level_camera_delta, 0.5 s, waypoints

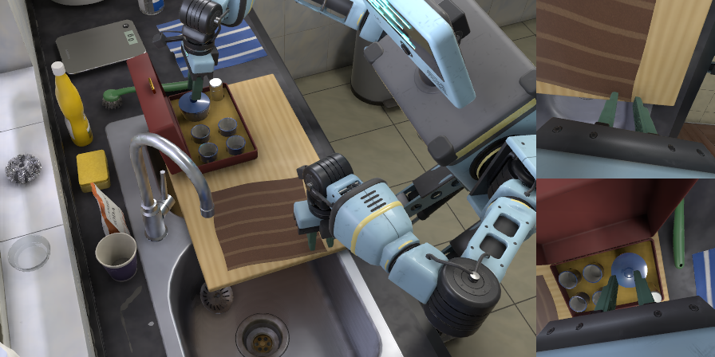R -186 1030 1113, -16 99 -6, -31 0 95, 28. L 94 1102 732, -2 100 -1, 98 2 21, 27. Base. Camera 1141, -1 77 63, 100 1 0

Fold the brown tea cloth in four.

R579505432496564494500 L499500500500500500500 B500500500
